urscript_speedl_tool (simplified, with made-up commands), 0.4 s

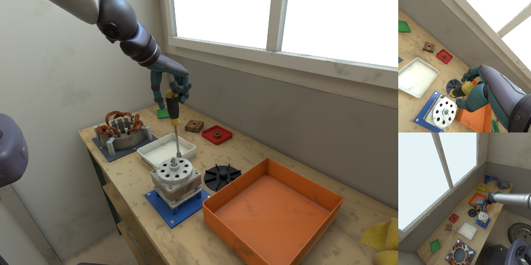R -88 235 564, -1 100 -1, 74 2 67, 44, tips 15 17 124, 24 76 125, 6 76 126, -10 40 66, -21 39 59. Base. Camera 1360, -3 51 86, 100 5 0

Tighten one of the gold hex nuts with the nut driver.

speedl(in_tool([0.000, 0.000, 0.000, -0.01, -0.02, -1.94]), a=5)
rq_move(137)
set_thumb([0.000, 0.000, 0.000])
set_index([0.000, 0.000, 0.000])
set_middle([0.000, 0.000, 0.000])
set_ring([0.000, 0.000, 0.000])
set_little([0.000, 0.000, 0.000])
set_base([0.000, 0.000, 0.000])
